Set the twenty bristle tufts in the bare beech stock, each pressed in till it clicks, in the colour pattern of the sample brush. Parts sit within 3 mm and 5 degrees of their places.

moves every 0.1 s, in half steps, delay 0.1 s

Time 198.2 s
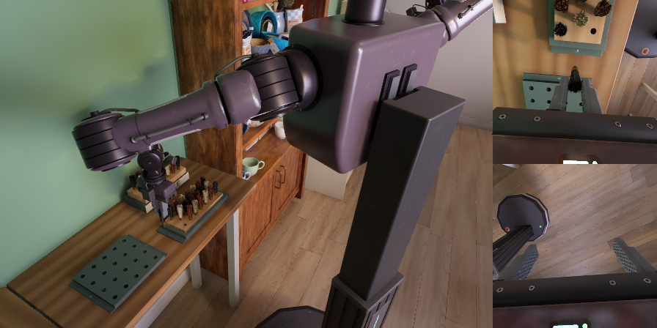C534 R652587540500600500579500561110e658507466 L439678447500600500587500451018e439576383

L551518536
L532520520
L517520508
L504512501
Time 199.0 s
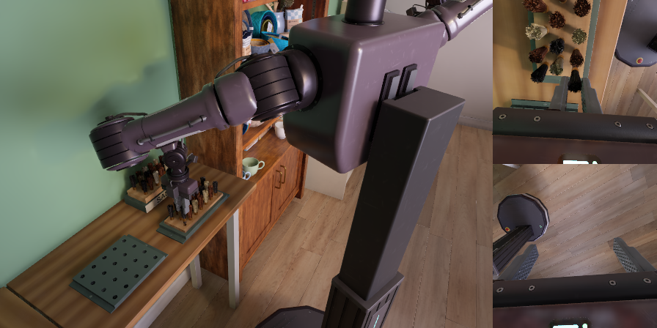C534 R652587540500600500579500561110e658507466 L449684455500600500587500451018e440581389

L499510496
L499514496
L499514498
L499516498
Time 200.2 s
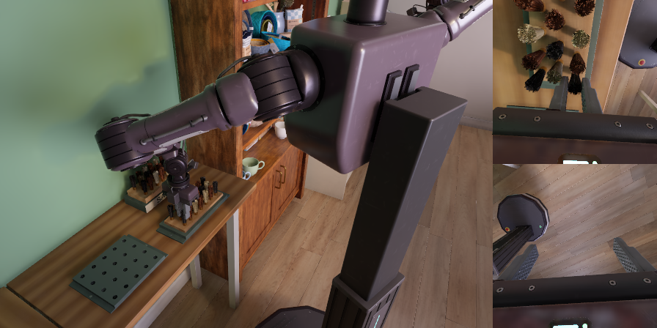C534 R652587540500600500579500561110e658507467 L449690455500600500587500451018e441583391

L498500494498500501510
L498498494498500501505
hold
hold
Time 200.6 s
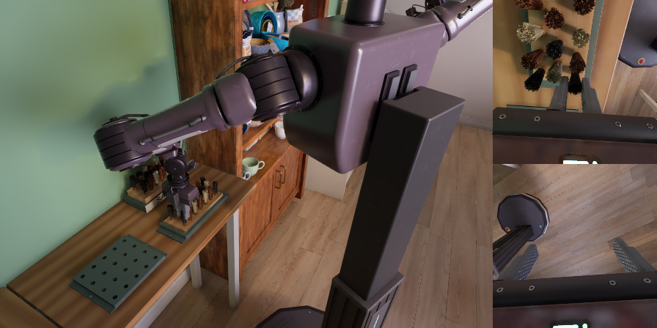C534 R652587541500600500579500561110e658507466 L449690455500600500587500451022e440583391

hold
hold
L501496498
L501480498
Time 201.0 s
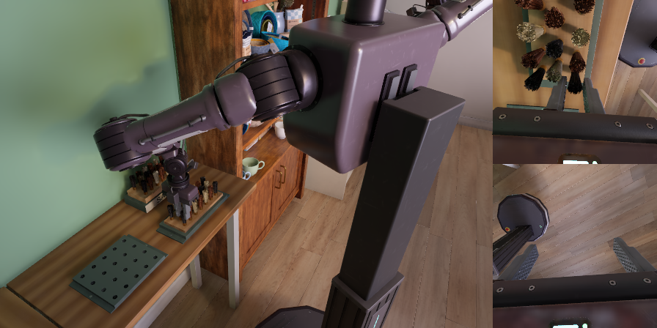C534 R652587540500600500579500561110e658507466 L449689455500600500587500451023e440582391

L499460498
L502436499
L509418502502500499540
L524412506500500500540
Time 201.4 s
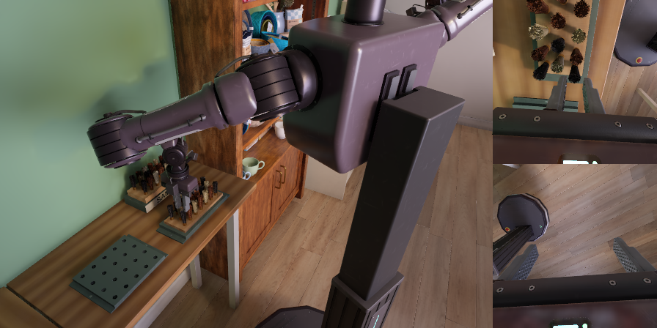C534 R652587540500600500579500561110e658507466 L450676455500600500587500451023e439577388

L539414512500500500540e490468515
L544430517500500500540e489464530
L544450517500500500540e491466536
L537470513499500498540e494476533
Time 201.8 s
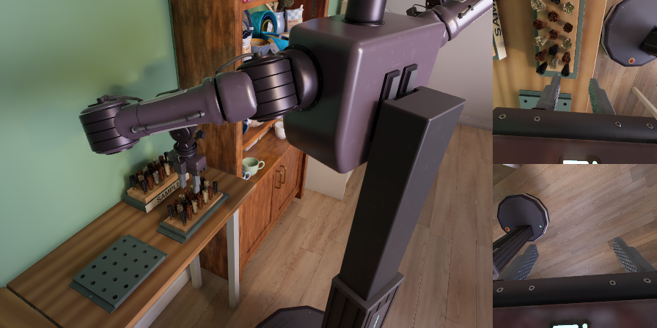C534 R652587540500600500579500561110e658507466 L459661459499600501587501451056e436570392

L524482506499500498540e498486523
L510492499500500500540
L503498497500500500539
hold
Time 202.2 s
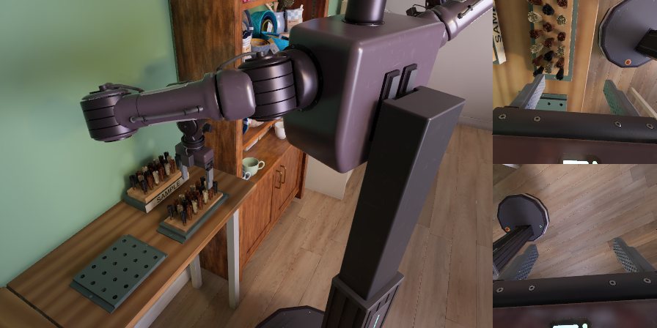C534 R652587540500600500579500561110e658507466 L462658460499600500587501451100e436568395

hold
hold
hold
hold
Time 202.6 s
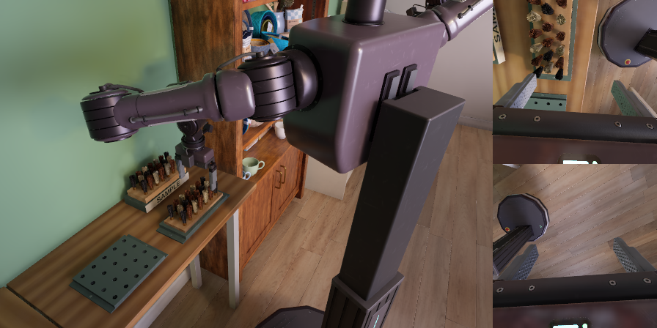C534 R652587541500600500579500561110e658507466 L462658460500600500587500451110e436568395

hold
hold
hold
hold
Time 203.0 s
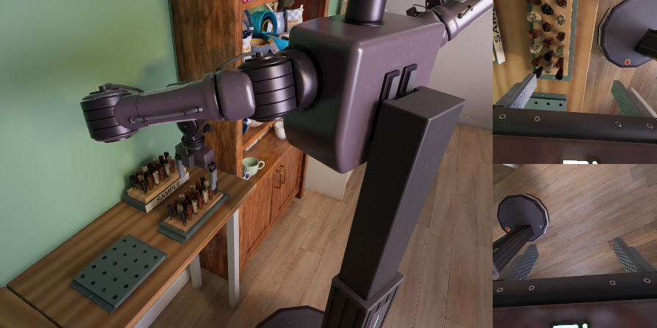C534 R652587540500600500579500561110e658507466 L462658460500600500587500451110e436568395

hold
hold
hold
